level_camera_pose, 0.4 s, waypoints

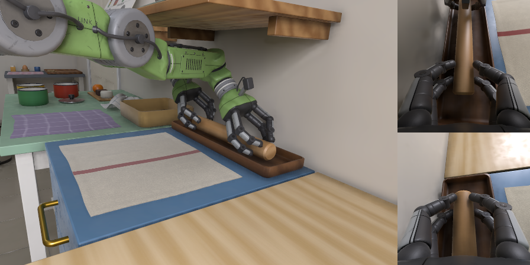R 155 206 628, 48 68 -55, -83 15 -53, 21, tips 19 -19 145, 18 17 144, -18 26 146, -18 -27 147. L 19 205 839, 48 69 -55, -83 16 -53, 31, tips 19 24 147, 18 -23 147, -18 -26 147, -18 27 147. Base. Camera 1049, 1 28 96, 100 -4 0
R539552407548568445417515447021t500500500i500500500m500500500r500500500 L505551460548569445417516447031t500500500i500500500m500500500r500500500 B500500500

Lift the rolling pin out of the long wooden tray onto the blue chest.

R531545402552568448418523448031t500495501i500506503m500497500r500504500 L497545455552568448418523447031i500499500m500503500r500492499 B501500500
